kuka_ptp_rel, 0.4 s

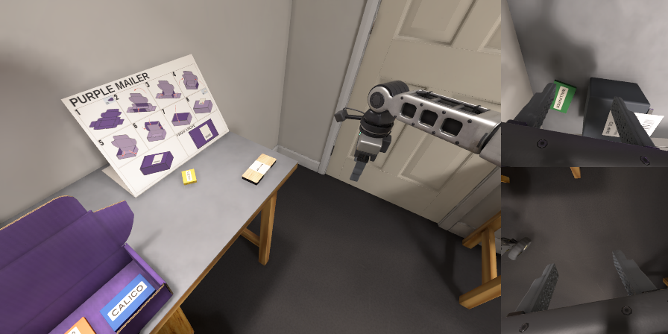R joints 71 49 -77 66 79 -84 -39, 529 -376 865, 0 0 -100, 82 -57 0, 73. L joints 90 78 -102 82 84 -83 -53, 400 541 907, -7 15 -99, -84 -54 -2, 73. Torso joints 421. Base. Camera 122 -13 1298, 72 -11 -69, -15 -99 0

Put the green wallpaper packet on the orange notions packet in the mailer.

R: PTP_REL {A1 0.03, A2 -0.04, A3 -0.01, A4 -0.24, A5 0.05, A6 -0.01, A7 -0.20}
L: PTP_REL {A1 -2.21, A2 -1.76, A3 -5.75, A4 -19.17, A5 4.23, A6 8.16, A7 -22.75}
SET_torso({t1 -0.9})
